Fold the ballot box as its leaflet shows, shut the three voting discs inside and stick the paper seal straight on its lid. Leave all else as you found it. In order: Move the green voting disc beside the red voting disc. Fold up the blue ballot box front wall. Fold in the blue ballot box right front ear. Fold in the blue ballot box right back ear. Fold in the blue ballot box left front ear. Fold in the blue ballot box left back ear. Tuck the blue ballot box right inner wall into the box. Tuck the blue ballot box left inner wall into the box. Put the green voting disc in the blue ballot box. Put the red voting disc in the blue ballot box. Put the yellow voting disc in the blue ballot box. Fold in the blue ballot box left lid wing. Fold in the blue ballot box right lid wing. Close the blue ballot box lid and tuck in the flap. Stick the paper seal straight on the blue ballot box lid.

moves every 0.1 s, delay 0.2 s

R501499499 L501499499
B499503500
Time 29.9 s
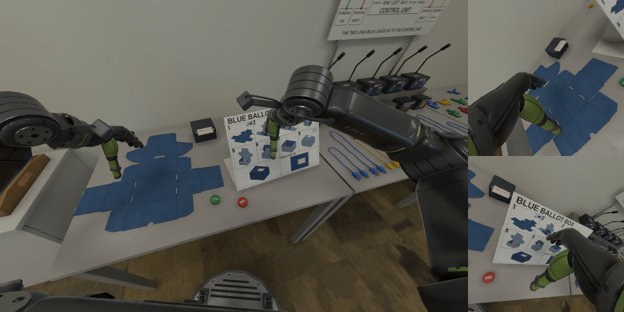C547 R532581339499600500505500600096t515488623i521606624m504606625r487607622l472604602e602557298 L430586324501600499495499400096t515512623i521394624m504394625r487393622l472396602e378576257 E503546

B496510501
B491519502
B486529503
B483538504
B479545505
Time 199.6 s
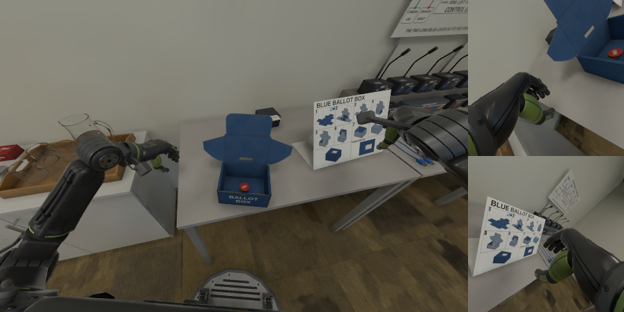C547 R617571337532588536552452571054t515512624i521581625m504582626r488582622l472583609e636574250 L448609339509598517454519413031t515476624i521430625m504429625r487429622l472427609e394605259 E503546

R548477499507510497500
R545478498506509498500
R528486498504506498500
hold
R500499500
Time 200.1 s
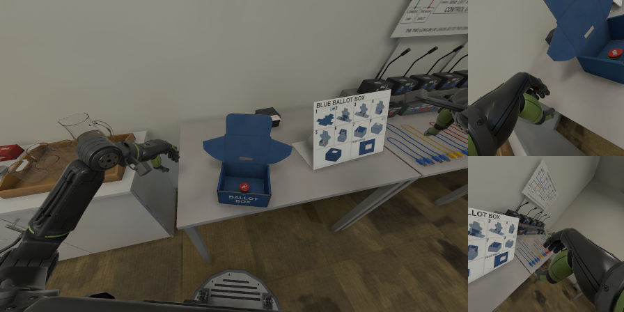C547 R641560337542582539560443556054t515512624i521581625m504582626r488582622l472583609e638566242 L448609339508598517454519413031t515476624i521430625m504429625r487429622l472427609e393605259 E503546

hold
hold
B499498502
B497495505
B495491509
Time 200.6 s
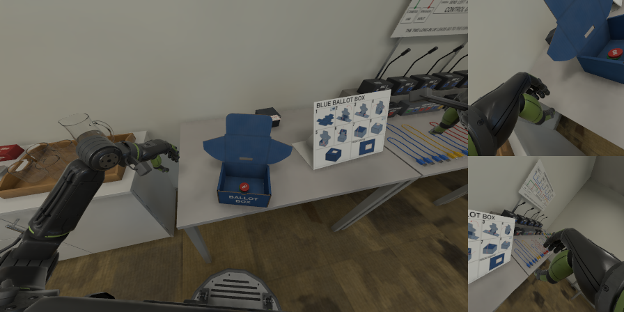C547 R641560337543582539560442555054t515512624i521581625m504582626r488582622l472583609e639566242 L449609339509598517454519413031t515476624i521430625m504429625r487429622l472427609e394605259 E503546

B493487513
B490482517
B488478521
B487475524
B485472527
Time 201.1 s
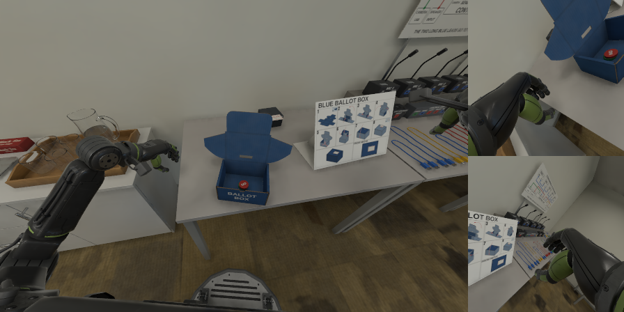C547 R641560337543582539560442555054t515512624i521581625m504582626r488582622l472583609e638566241 L449609339509598516454519413031t515476624i521430625m504429625r487429622l472427609e393605260 E503546

B483468531
B482465535
B480461538
B478458541
B477455544
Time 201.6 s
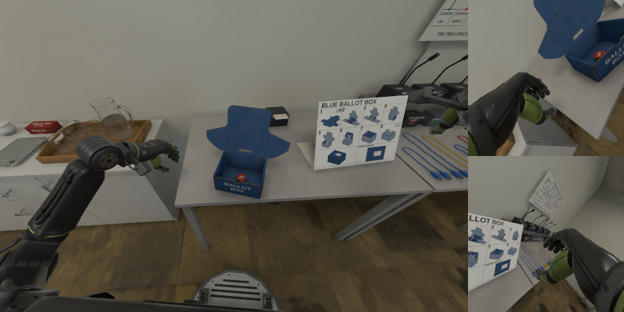C547 R641560337543582539560442555054t515512624i521581625m504582626r488582622l472583609e639566242 L449609339509598517454519413031t515476624i521430625m504429625r487429622l472427609e394605259 E503546

B476452546
B475449549
B473446552
B472444554
B471442556
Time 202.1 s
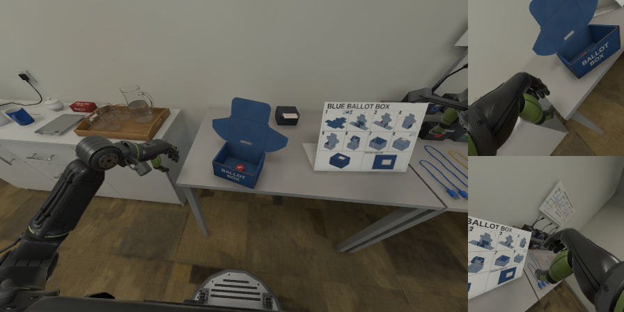C547 R641560337543582539560442555054t515512624i521581625m504582626r488582622l472583609e639566242 L449609339509598517454519413031t515476624i521430625m504429625r487429622l472427609e394605259 E503546

B471440558
B470438560
B469436561
B468435563
B467434564
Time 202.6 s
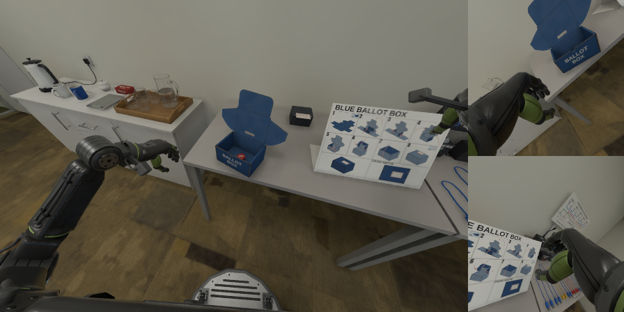C547 R641560337543582539560442555054t515512624i521581625m504582626r488582622l472583609e639566242 L449609339509598517454519413031t515476624i521430625m504429625r487429622l472427609e394605259 E503546

B467433565
B467432565
B467431566
B467431565
B467431566
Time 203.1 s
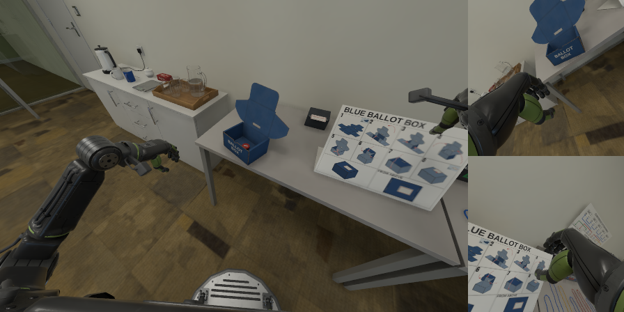C547 R641560337543582539560442555054t515512624i521581625m504582626r488582622l472583609e639566243 L449609339509598517454519413031t515476624i521430625m504429625r487429622l472427609e394605260 E503546

R500500500 B467432566
B467432565
B467433564
B468434563
B469435563
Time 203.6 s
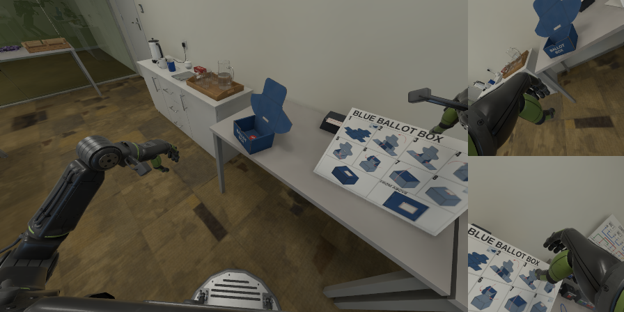C547 R641560337543582539560442555054t515512624i521581625m504582626r488582622l472583609e639566242 L448609339509598517454519413031t515476624i521430625m504429625r487429622l472427609e394605260 E503546

B469437561
B469439559
B470440557
B472442556
B473444554
